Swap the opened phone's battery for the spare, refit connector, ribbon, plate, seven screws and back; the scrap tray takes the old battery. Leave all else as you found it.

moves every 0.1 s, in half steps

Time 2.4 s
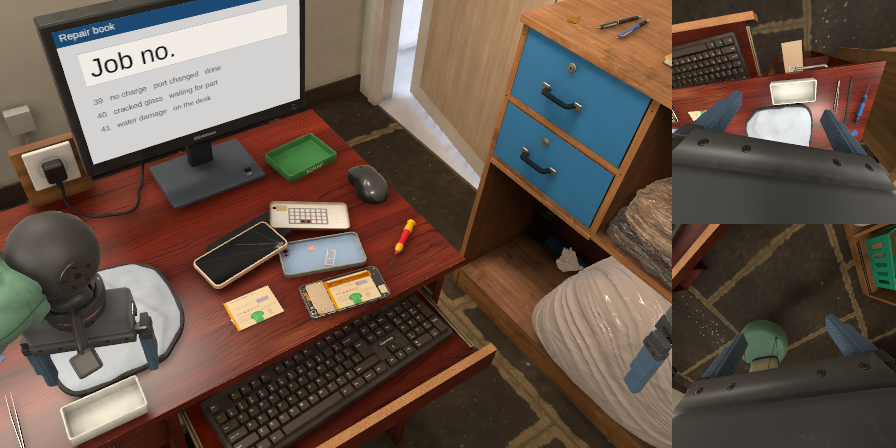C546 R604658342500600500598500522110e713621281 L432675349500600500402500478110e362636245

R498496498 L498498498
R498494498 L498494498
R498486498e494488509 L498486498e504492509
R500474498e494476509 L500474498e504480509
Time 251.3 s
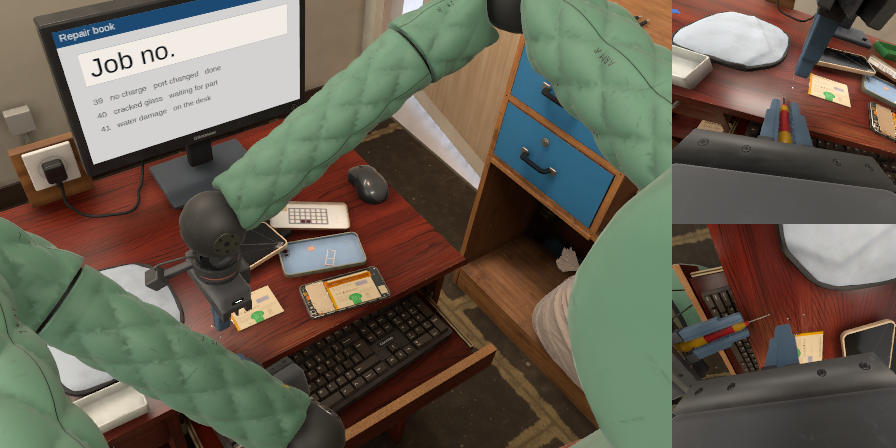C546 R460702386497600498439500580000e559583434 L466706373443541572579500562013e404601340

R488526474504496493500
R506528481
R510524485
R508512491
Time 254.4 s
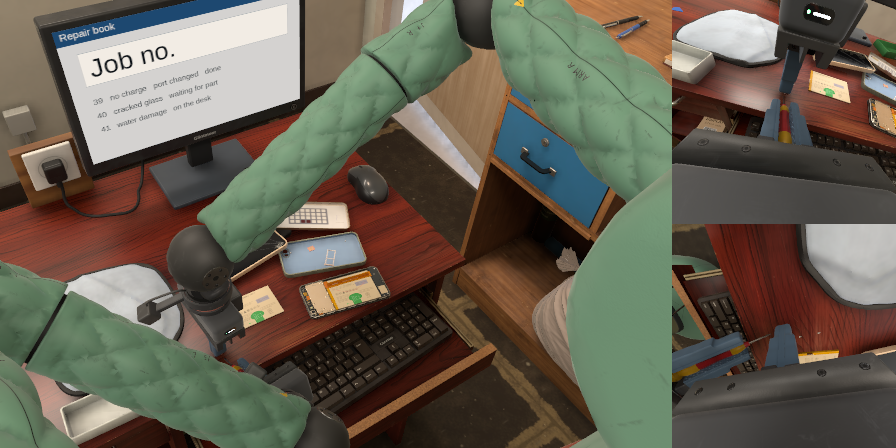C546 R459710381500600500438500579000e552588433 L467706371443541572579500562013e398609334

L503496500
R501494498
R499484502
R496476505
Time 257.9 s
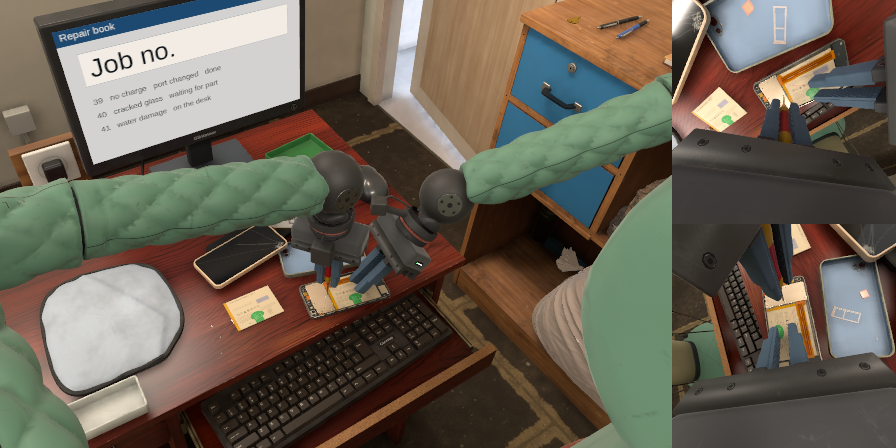C546 R514705411438574475462500593013e659603426 L502699408500600500595500468013e402614337

hold
R497498495 L497496497
hold
hold
hold
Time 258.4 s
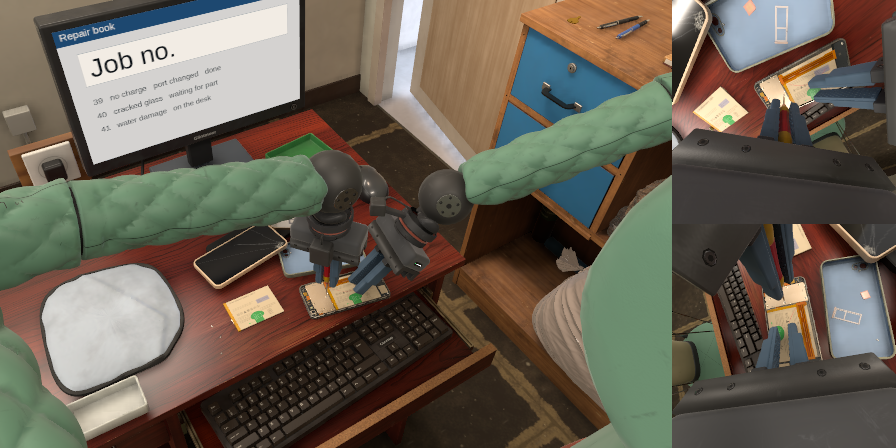C546 R513705411438574475462500593013e658603426 L502699408500600500595500468013e401614337

R498500496500502500500 L500498497
R498506496
R498508496 L497498497
R498508496
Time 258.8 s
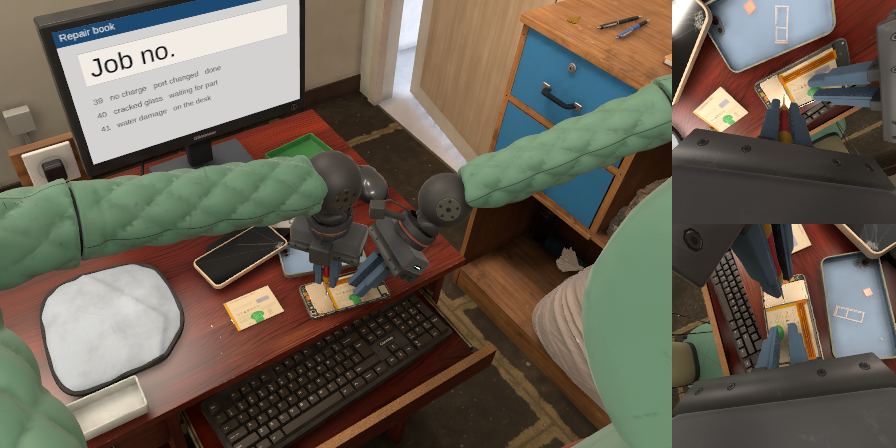C546 R513707411438574475463500593013e658604427 L501699408500600500595500468013e401614337

R498508496
R500510497
hold
hold
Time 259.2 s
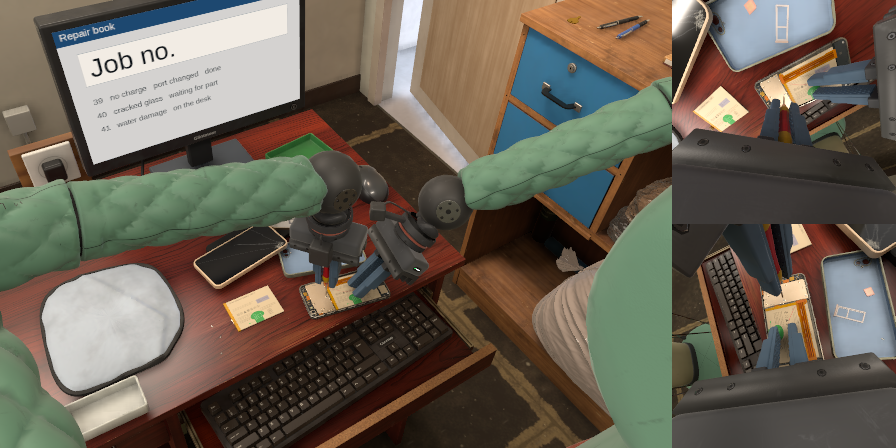C546 R513708411437574475463500593013e657605427 L501699408500600500595500468013e401614337

hold
hold
hold
R501508496
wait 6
L501500498
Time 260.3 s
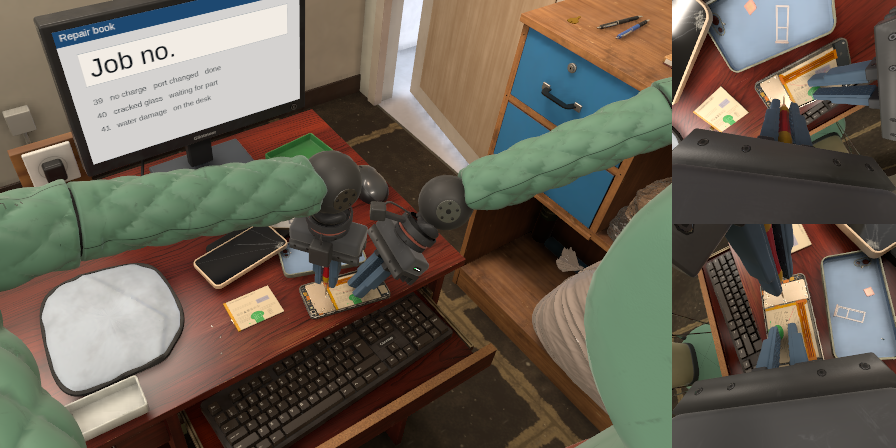C546 R513708411437574475463500593013e658605426 L501699408500600500595500468013e401614337

L501502498
L501502498
L501500498
L501500498
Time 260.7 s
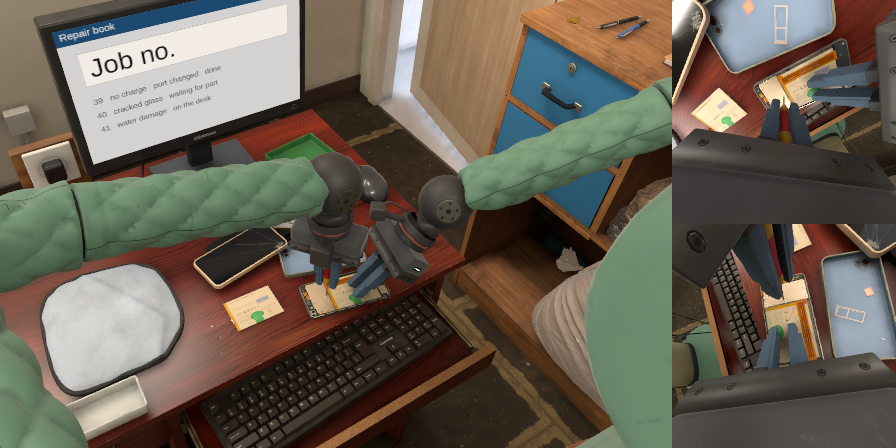C546 R513708411437574475463500593013e658605426 L502700408500600500595500468013e402615337

L500500497
hold
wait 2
L500502497500454500500
L500504497500408500500
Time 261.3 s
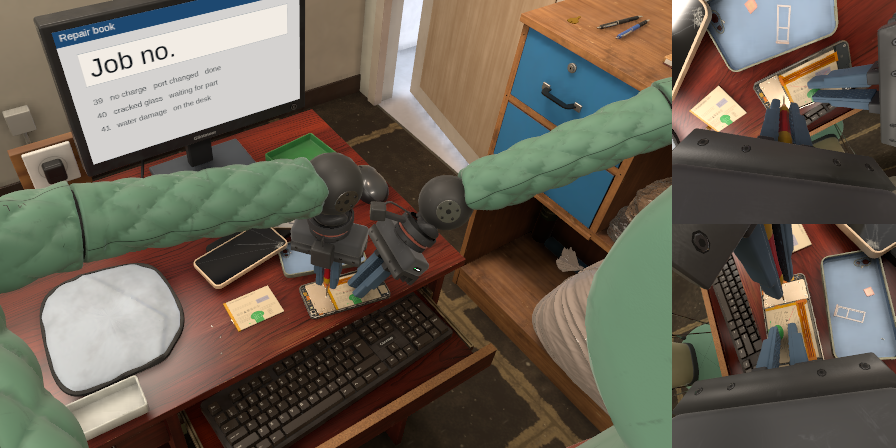C546 R513708411437574475463500593013e658605426 L502700408500600500596500471013e402615337

L498504499501388498500e504534495
L498504499501386498500
L498504499500386500500
L500504497500388500500e504536495
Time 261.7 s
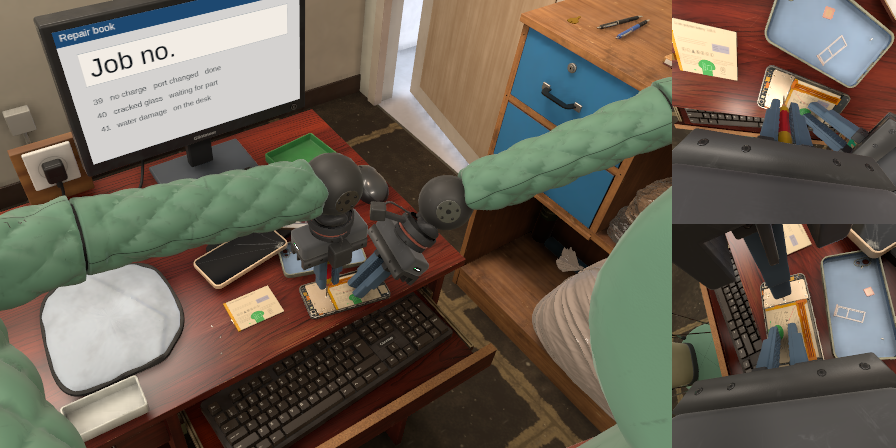C546 R513708411437574475463500593013e657605427 L502700408500600500582500557013e402621335

L500504497500386500500
L500504497500386500500
L500504497500386500500
L498504496501386498500e505538491
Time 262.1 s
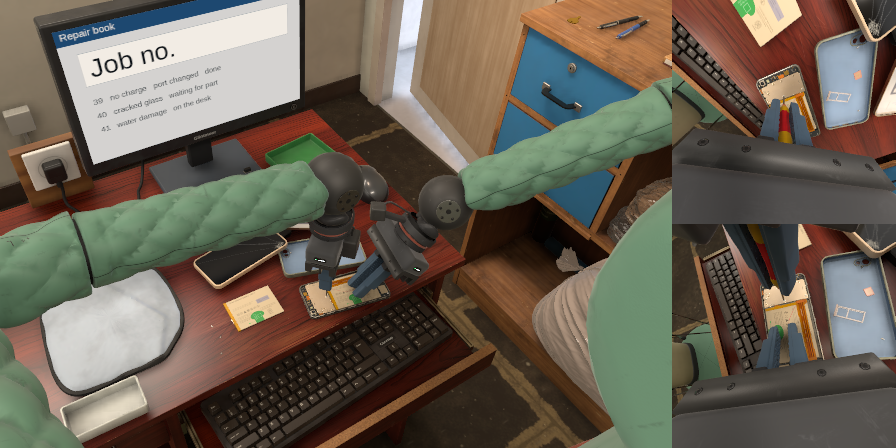C546 R513708411437574475463500593013e658605426 L502700408499600500514500599013e402628333

L498504496501386498500
L500504497500384500500
L500504497500386500500
L500504497498384499500e511546491
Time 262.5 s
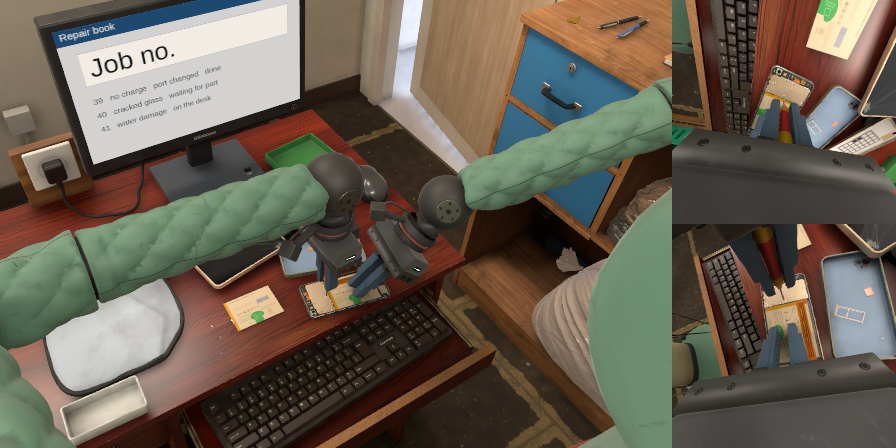C546 R513708411437574475463500593013e658605427 L502700408499600500437499578013e402636331

L500504497500382497500
L500504497500378500500
L500504497500380500500e515550489
L500504497500382500500
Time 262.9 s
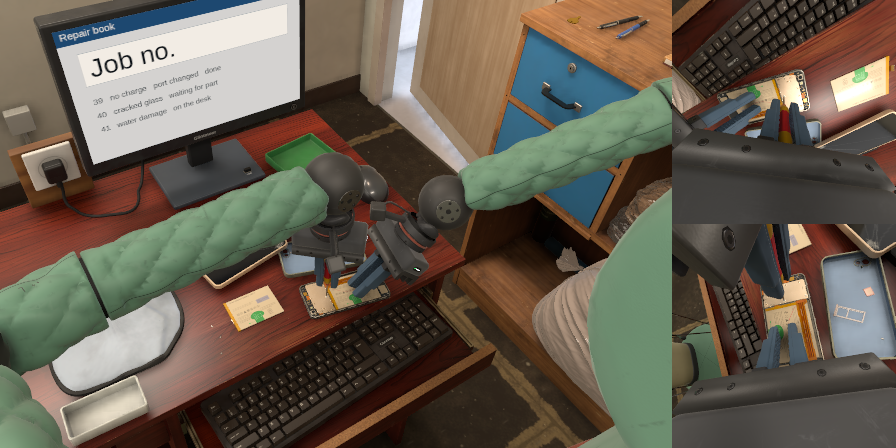C546 R513708411437574475463500593013e658605427 L502700408499600500401499514013e404645329

L500504497501380498500
L500504497501382498500e519554484
L500504497500382497500
L500504497498378499500
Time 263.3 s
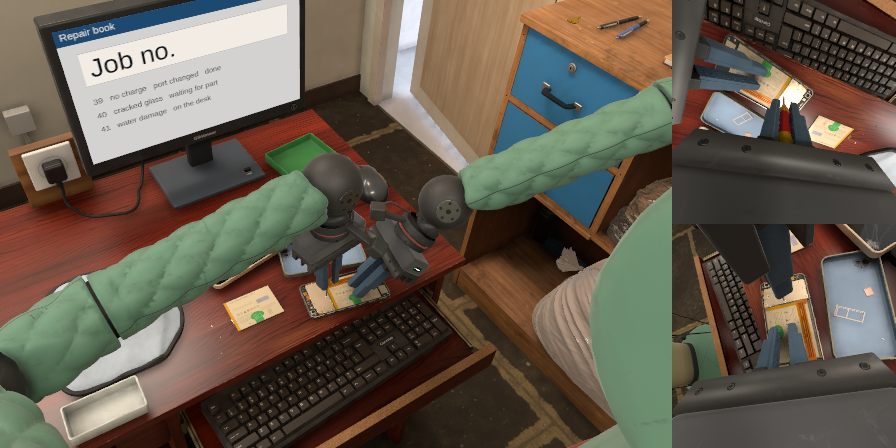C546 R513708411437574475463500593013e657605427 L502700408500600500433500426013e407655325

L500502497500404500500e522546490
L500496497500448500500
L500494497500506500500
L500494497500564500500
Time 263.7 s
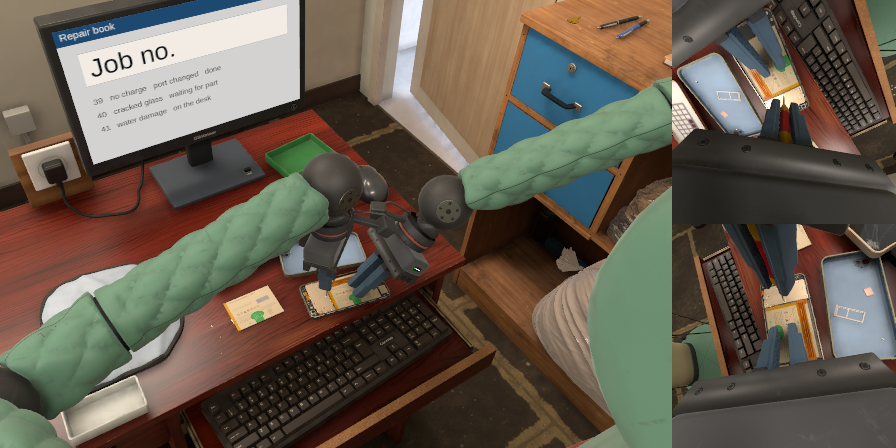C546 R513708411437574475463500593013e658605427 L502700408500600500466500406013e409660324

L500494497500602500500e484452518
L500496497500614500500
L498496499500618500500
L500496497498618499500e489450519
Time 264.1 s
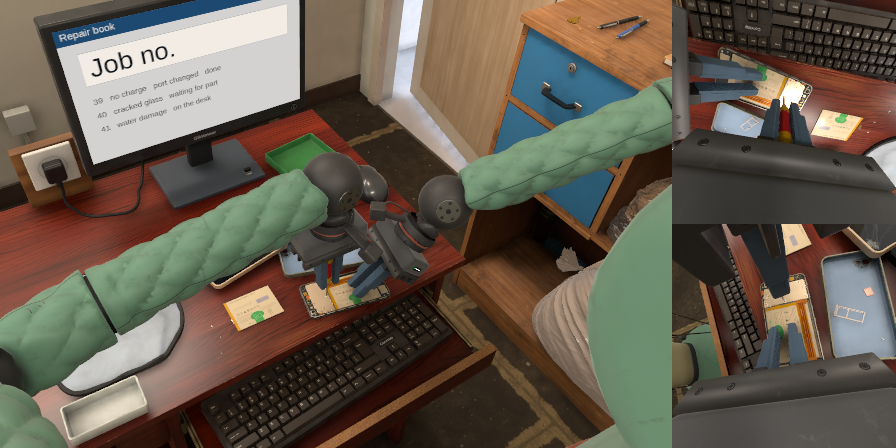C546 R513708411437574475463500593013e658605427 L502700408500600500409500458013e405650327

L498496499500620500500
L498496499500616500500
L500498497500618500500
L498498499500614500500e495460515
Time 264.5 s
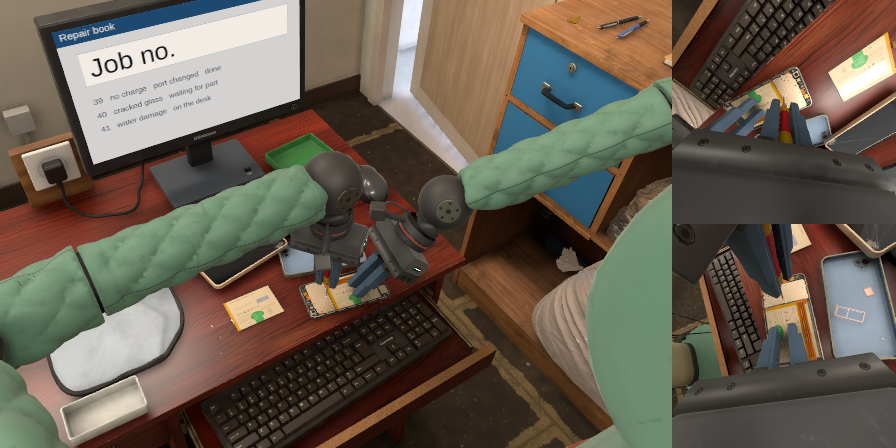C546 R513708411437574475463500593013e658605426 L502699408500600500409500542013e403640330

L498496499500612500500
L498496499500614500500
L500498497500614500500
L500496497501610498500e500466513
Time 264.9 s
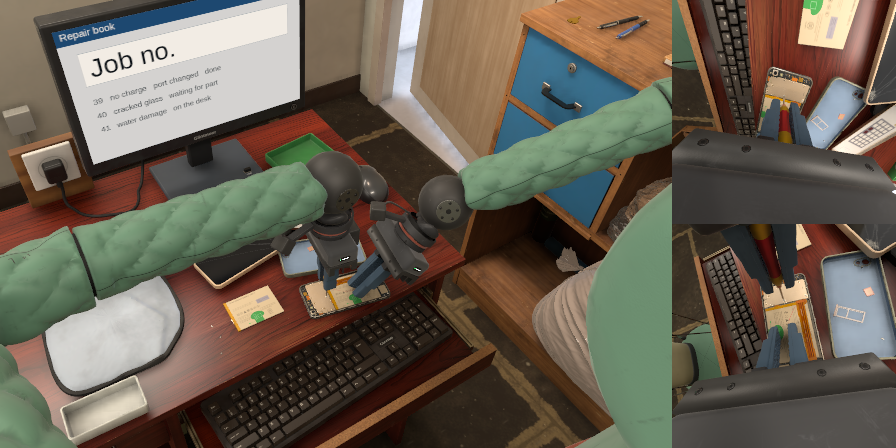C546 R513708411437574475463500593013e658605427 L501699408500600500469500595013e402632332

L500496497501612498500
L498496499500610500500
L498498499502614501500
L500496500503614500500e504468514
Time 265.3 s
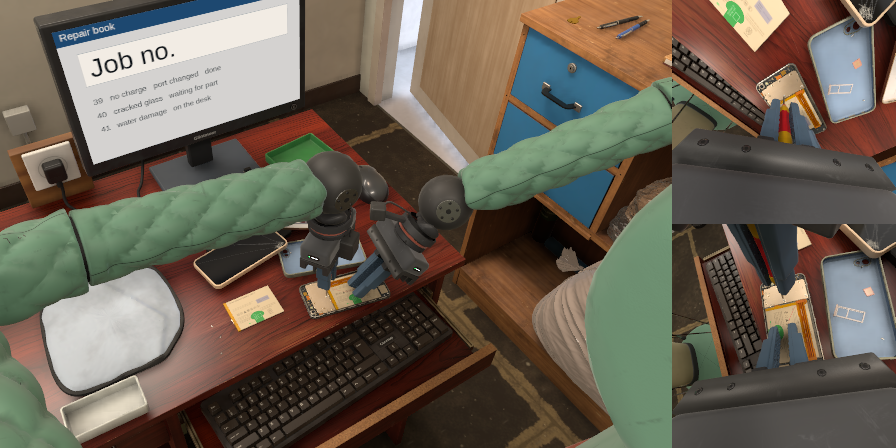C546 R513708411437574475463500593013e658605426 L501699408500600500548500588013e401625334

L501498498500614500500
L500496497500612500500
L500498497500612500500
L498496499501612498500e505476510
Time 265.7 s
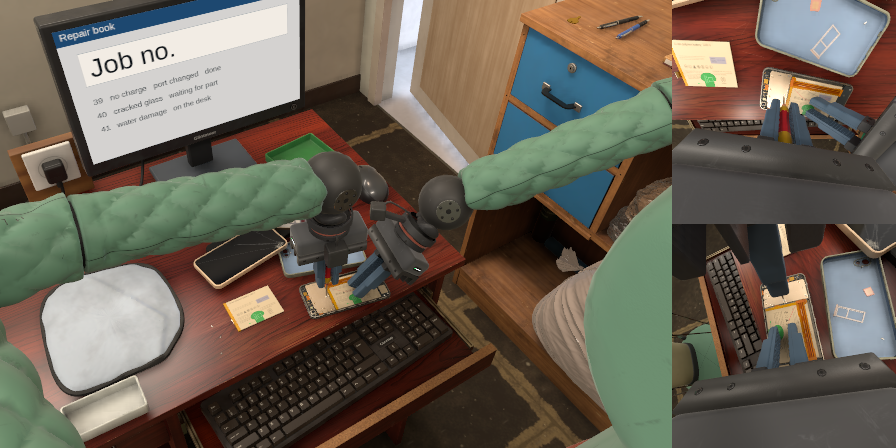C546 R513708411437574475463500593013e658605426 L501699408500600500597500524013e401619335

L501498498501612498500
L500498497502580501500
L500500497502534501500
hold
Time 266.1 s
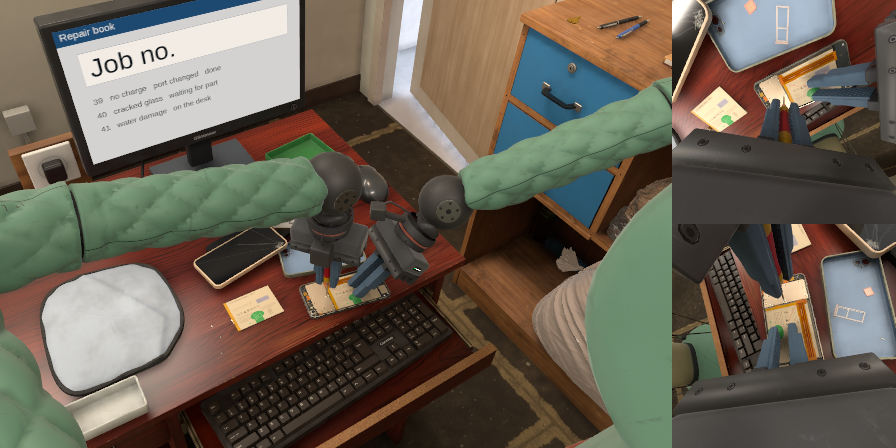C546 R513708411437574475463500593013e658605426 L502700408500600501595500469013e401615337

L500502497
hold
L500500497499500502500
hold
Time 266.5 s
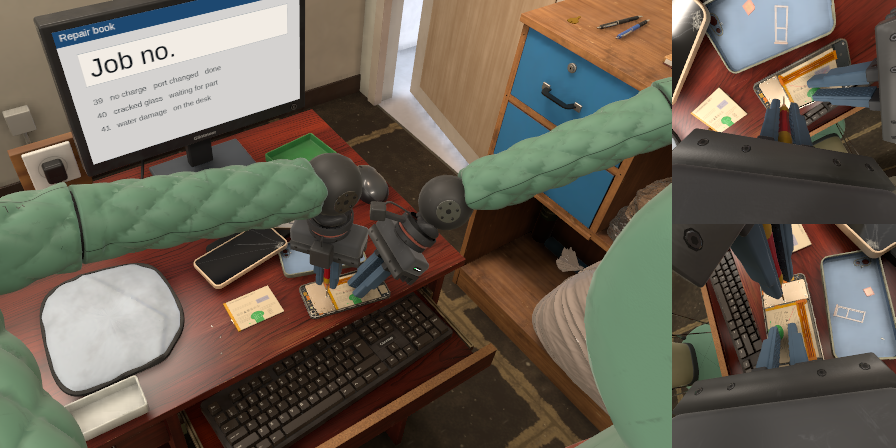C546 R513708411437574475463500593013e658605426 L502700408500600501595500468013e402615337

hold
hold
L500502497500454500500
L498504499501408498500
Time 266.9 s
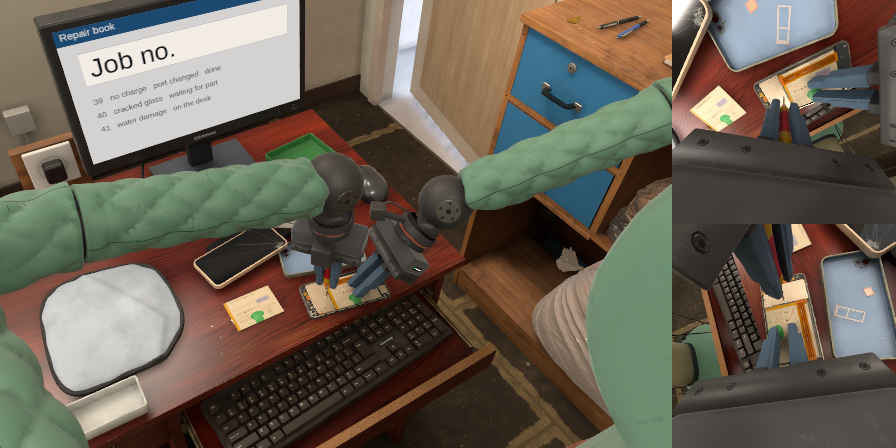C546 R513708411437574475463500593013e658605427 L502700408500600500598501480013e402616337

L498504499501390498500e502536494
L497504497501388498500
L500504497500384500500
L500504497500388500500e505534497
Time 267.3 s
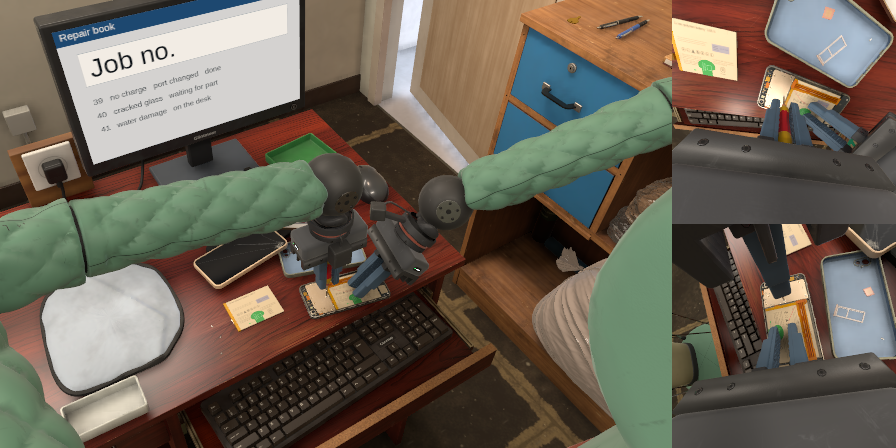C546 R513708411437574475463500593013e658605427 L502700408500600501588500548013e401622335

L500504497500386500500
L500504497500386500500
L498504496498388499500
L498504496498388499500e507540492
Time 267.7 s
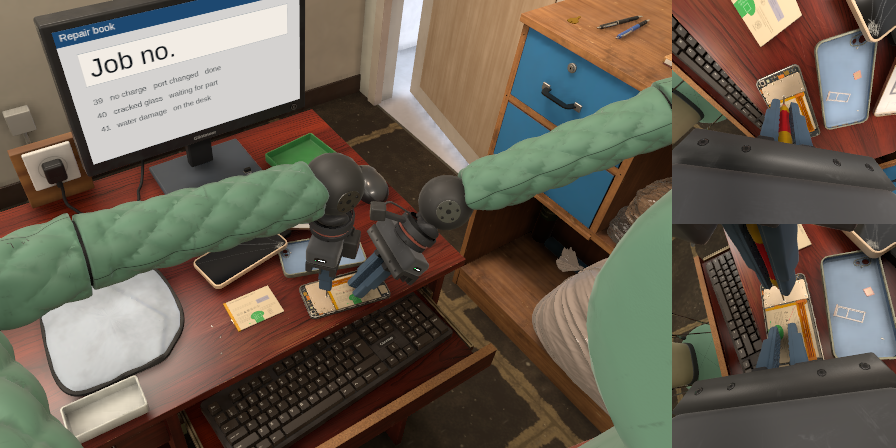C546 R513708411437574475463500593013e658605427 L502700408499600500514500599013e402629333

L498504496500386500500
L500504497500386500500
L500504497500386500500e511546491
L500504497498382499500
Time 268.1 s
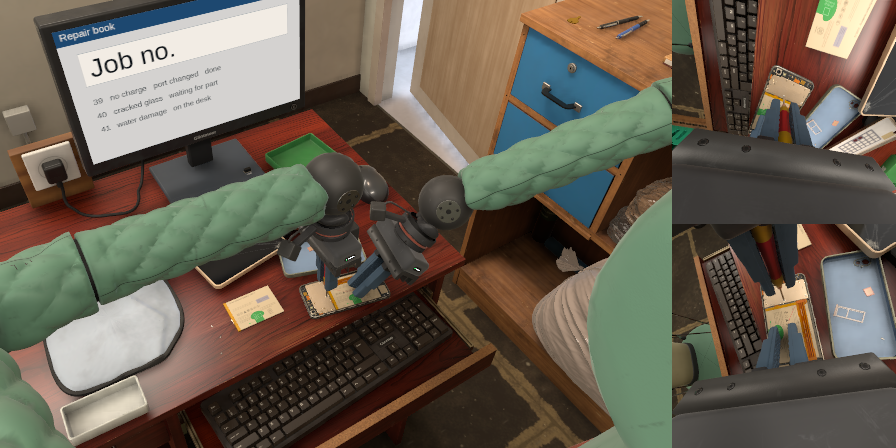C546 R513708411437574475463500593013e658605427 L502700408499600500438499578013e402636331

L500504497498378499500e512546489
L498504496500382500500
L500504497500382500500
L500504497500380500500
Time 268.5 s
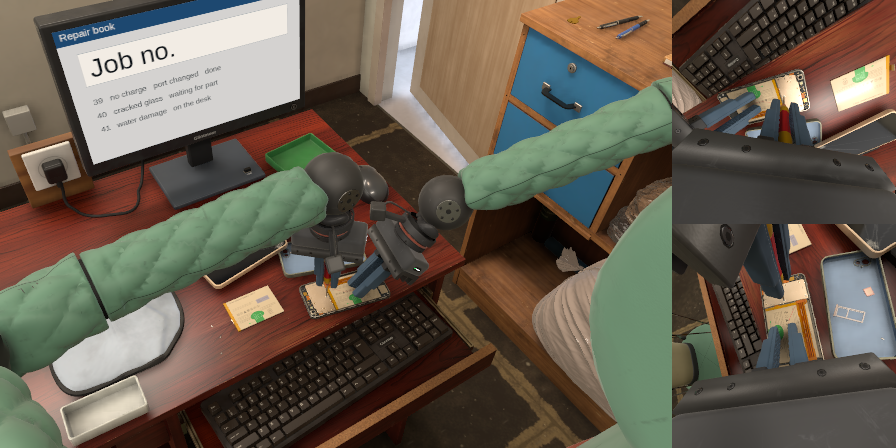C546 R513708411437574475463500593013e657605427 L502700408500600500400500503013e404646328

L500504497500380500500e516552487
L500504497501380498500
L500504497501380498500
L500504497500382500500e526556485
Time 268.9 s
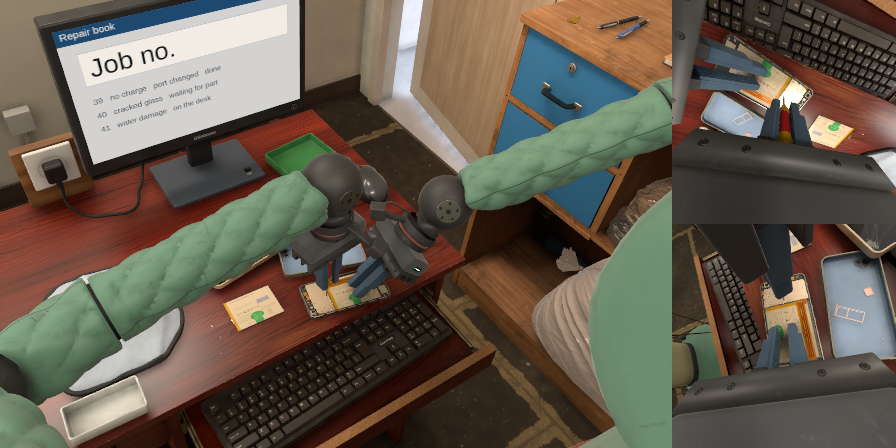C546 R513708411437574475463500593013e658605427 L502700408500600500433500426013e407656325

L500502497498402499500
L500496497498448499500
L500494497500504500500
L500494497500562500500e488466514
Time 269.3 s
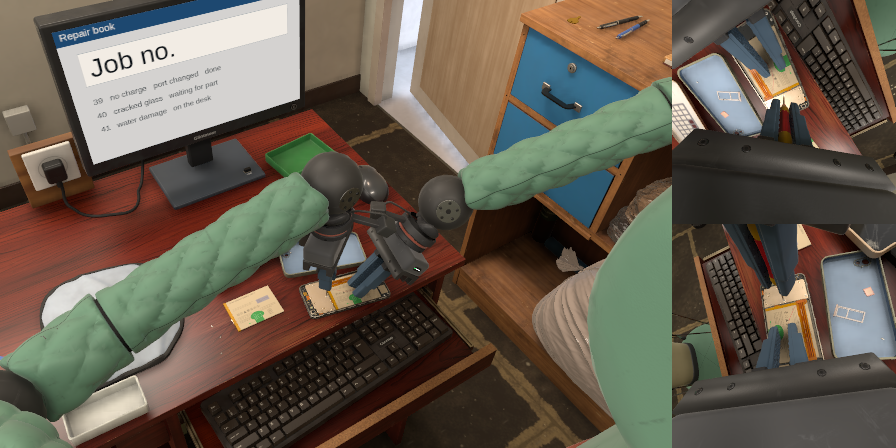C546 R513708411437574475463500593013e658605427 L502700408500600500469500405013e410661323

L500494497500600500500
L498494499500616500500
L500496497500620500500
L500496497498620499500e487450518
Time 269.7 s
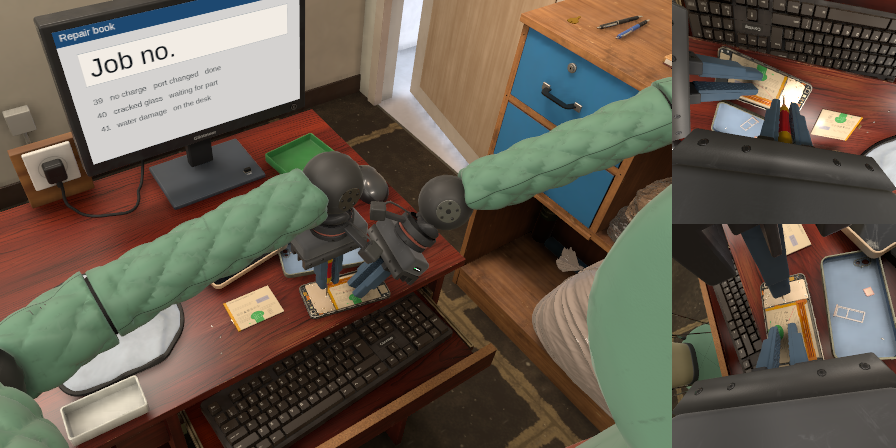C546 R513708411437574475463500593013e658605427 L502699408500600500409500458013e406651326

L498496499500620500500
L498498499500616500500
L498498496500616500500
L498496499500616500500e494458516
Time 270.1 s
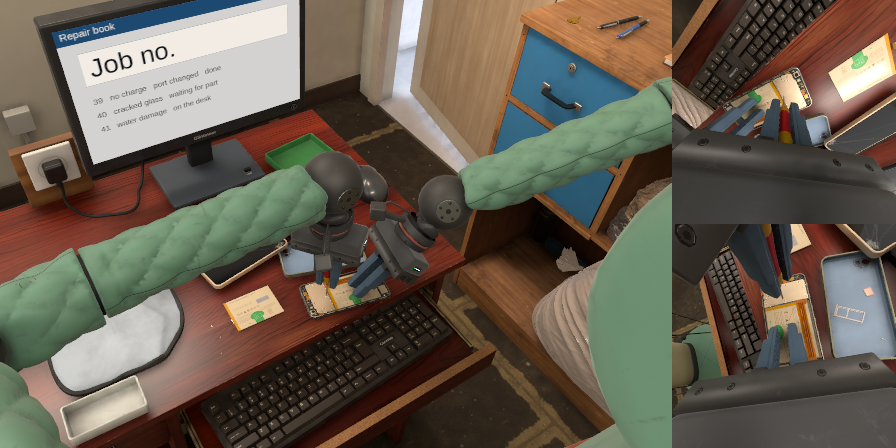C546 R513708411437574475463500593013e658605427 L502699408500600500409500542013e403641329

L498496499500612500500
L500498497500612500500
L500498497501612498500e500466513
L498496499500612500500
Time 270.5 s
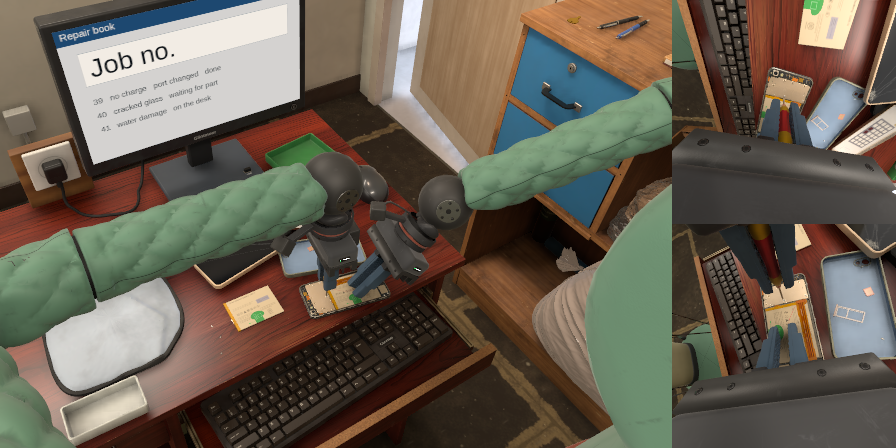C546 R513708411437574475463500593013e658605426 L501700408500600500469500595013e402633332

L498496499500612500500
L500498497500614500500
L501498498501614498500e502470513
L500496500501614498500
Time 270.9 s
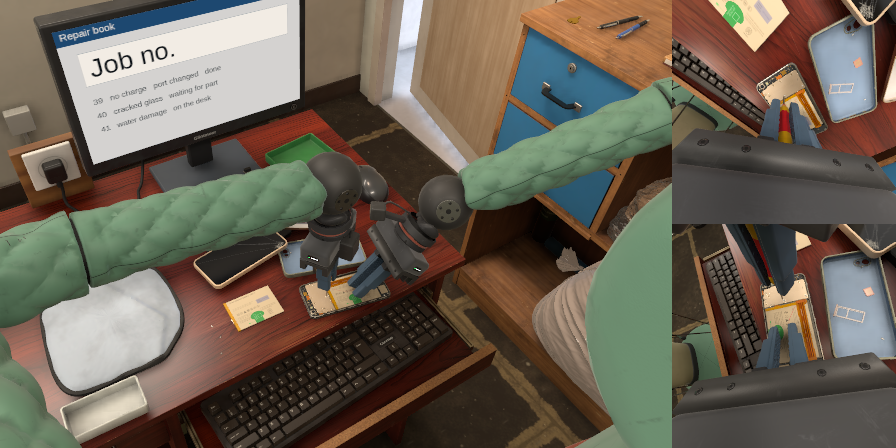C546 R513708411437574475463500593013e658605426 L501700408500600500539500592013e401625334

L500496500500612500500
L500496497502614501500
L500496497503612500500e505476510
L500498497501612498500
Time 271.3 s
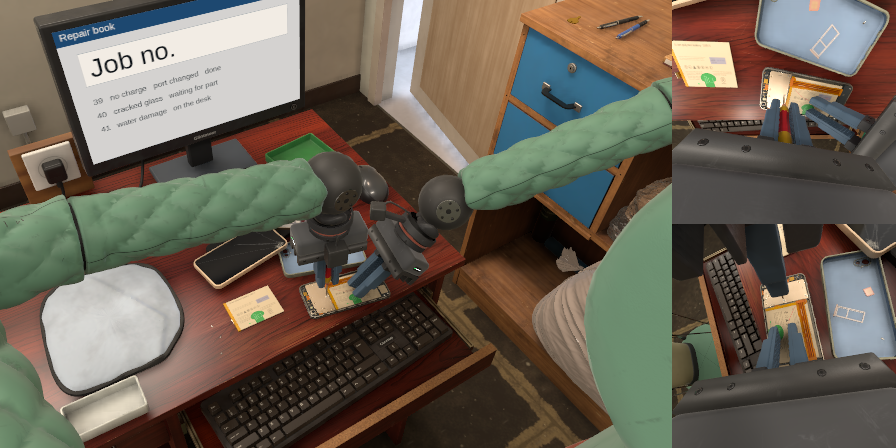C546 R513708411437574475463500593013e658605427 L501699408500600501597500524013e401619335

L500496500500610500500
L500500497500582500500
L500500497500536500500
hold
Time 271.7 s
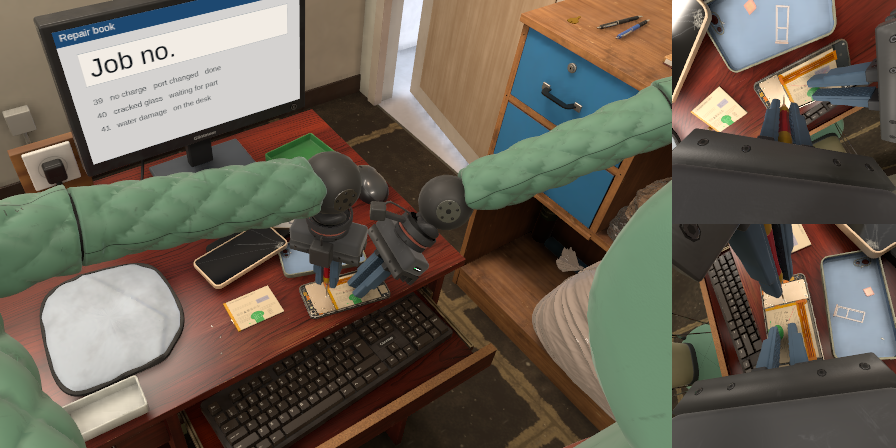C546 R513708411437574475463500593013e658605427 L502700408501600500595499469013e401616336

L500500497502500501500
hold
L501500498
hold
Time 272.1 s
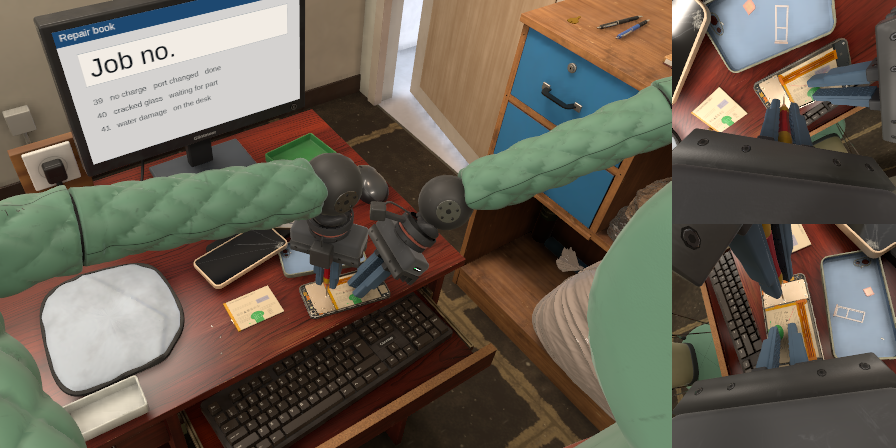C546 R513708411437574475463500593013e657605427 L502700408500600501595500468013e401616336

hold
L500500497500500500500
hold
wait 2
L498502499500454500500e504514501
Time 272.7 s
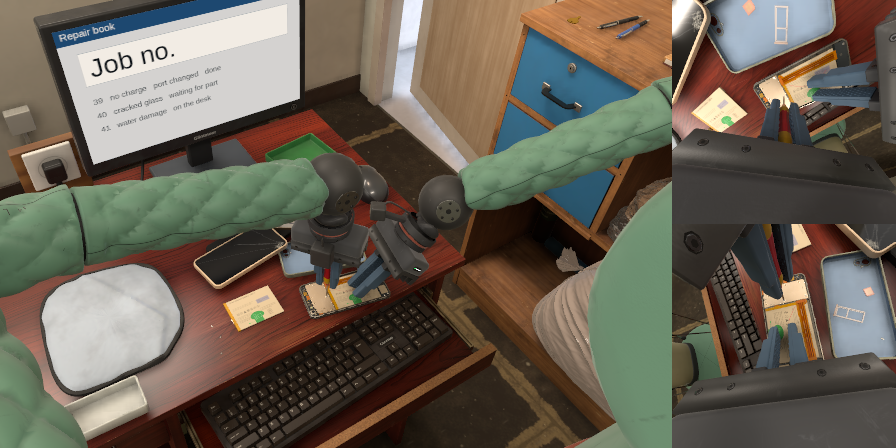C546 R513708411437574475463500593013e657605427 L502700408500600501596501472013e402616337

L498504499500410500500
L497504497501390498500e501530496
L497504497501388498500
L497504497500386500500
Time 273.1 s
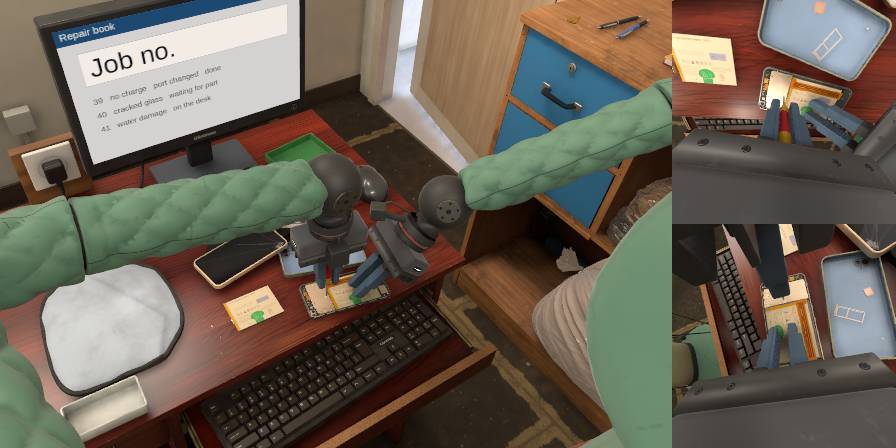C546 R513708411437574475463500593013e658605426 L502700408500600501588499548013e401620335

L498504499500386500500
L500504497500384500500
L498504496500388500500e507534495
L498504496500386500500
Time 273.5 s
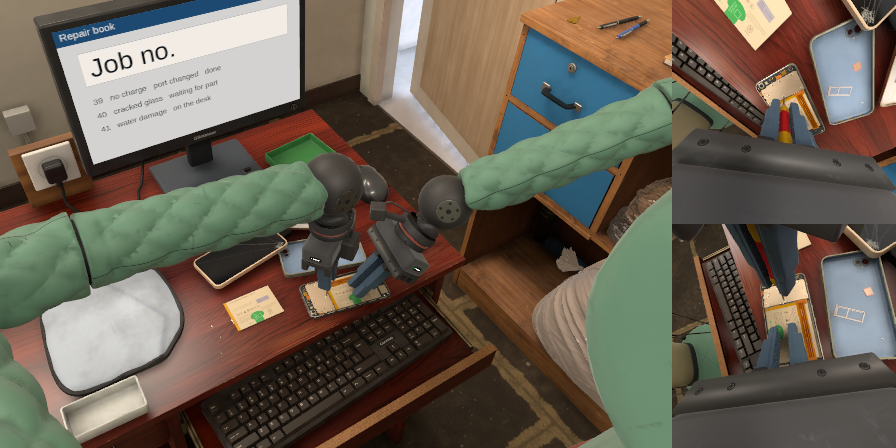C546 R513708411437574475463500593013e658605426 L502700408500600501524499597013e401627333

L498504496500384500500
L498504496500388500500
L498504496498388499500
L498504496498382499500e512544492
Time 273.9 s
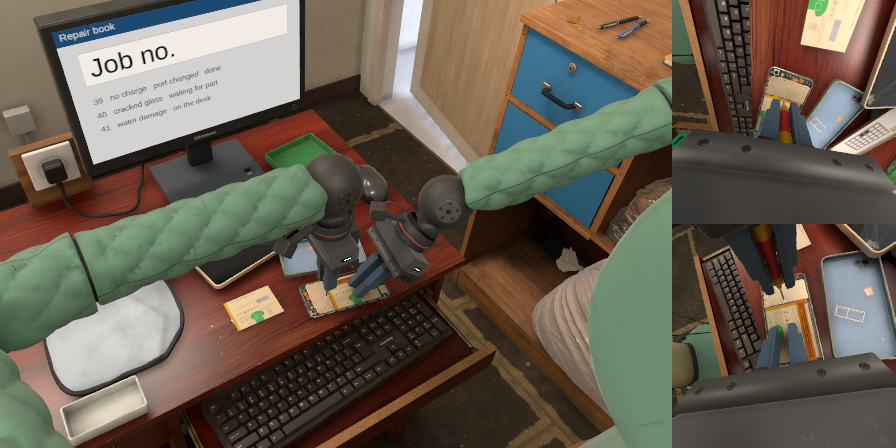C546 R513708411437574475463500593013e658605427 L502700408500600500446500584013e402635331

L500504497498382499500
L500504497500380500500
L500504497500382500500e513548491
L500504497500382500500
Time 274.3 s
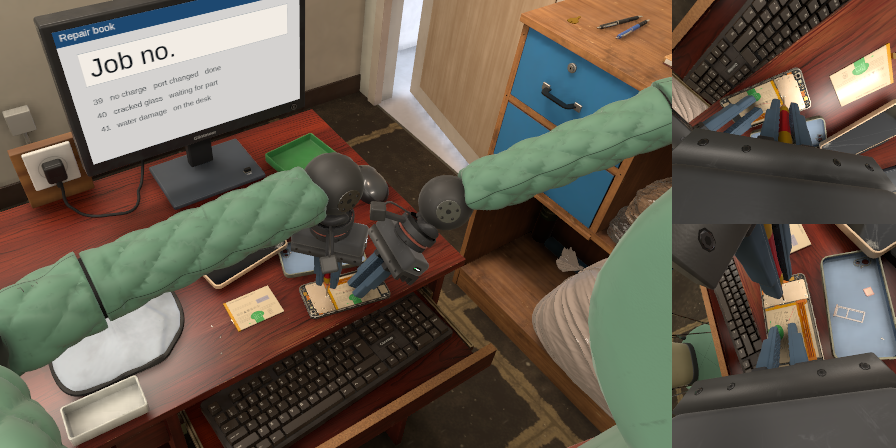C546 R513708411437574475463500593013e657605427 L502700408500600500401500513013e404644329

L500504497498382499500
L500504497500382500500
L500504497501378498500e520554486
L500504497501378498500
